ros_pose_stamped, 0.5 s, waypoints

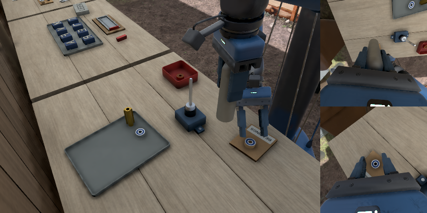R 522 32 62, 54 46 -71, 65 -76 0, 47. L 637 -5 274, -1 -1 -100, -59 -81 1, 37. Base. Camera 1015 163 591, -53 -52 -67, -65 76 -7
right_pose: {position: {x: 0.5224, y: 0.0319, z: 0.0619}, orientation: {x: -0.867, y: -0.319, z: -0.359, w: 0.132}}
right_gripper: {position: 0.0467}
left_pose: {position: {x: 0.6375, y: -0.0048, z: 0.2739}, orientation: {x: 0.951, y: -0.309, z: -0.003, w: 0.004}}
left_gripper: {position: 0.0375}
base: {forward: 0.0000, left: 0.0000, turn_left: 0.000}

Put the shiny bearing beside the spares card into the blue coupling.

right_pose: {position: {x: 0.5225, y: 0.0317, z: 0.0272}, orientation: {x: -0.867, y: -0.319, z: -0.359, w: 0.132}}
right_gripper: {position: 0.0472}
left_pose: {position: {x: 0.6370, y: -0.0049, z: 0.2757}, orientation: {x: 0.951, y: -0.309, z: -0.003, w: 0.004}}
left_gripper: {position: 0.0276}
base: {forward: 0.0001, left: 0.0000, turn_left: 0.000}
